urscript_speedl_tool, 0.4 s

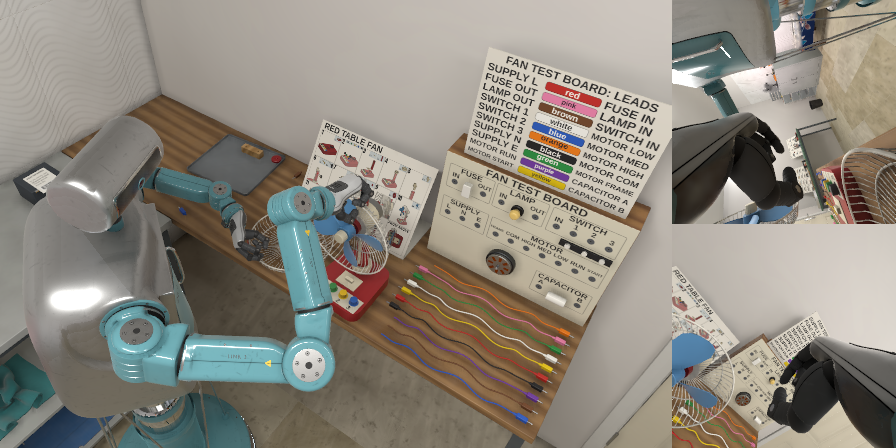R 75 811 847, 49 85 20, 55 -47 69, 2, tips 17 31 107, 19 54 108, 6 43 74. L -169 1163 1032, 87 43 -24, 18 19 97, 14, tips 17 -26 107, 17 -67 108, 6 -43 74. Base. Camera 1281, 2 71 70, 100 -2 0

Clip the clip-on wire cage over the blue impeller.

speedl(in_tool([0.000, 0.000, 0.000, 0.00, 0.00, 0.00]), a=5) # right
rq_move(255) # right
set_thumb([0.000, 0.012, -0.002]) # right
set_index([0.000, -0.004, 0.000]) # right
set_middle([0.000, 0.000, 0.000]) # right
speedl(in_tool([0.099, 0.106, -0.102, -0.48, 0.01, -0.06]), a=5) # left
rq_move(218) # left
set_thumb([0.000, 0.000, 0.000]) # left
set_index([0.000, 0.000, 0.000]) # left
set_middle([0.000, 0.000, 0.000]) # left
set_base([0.000, 0.000, 0.000])
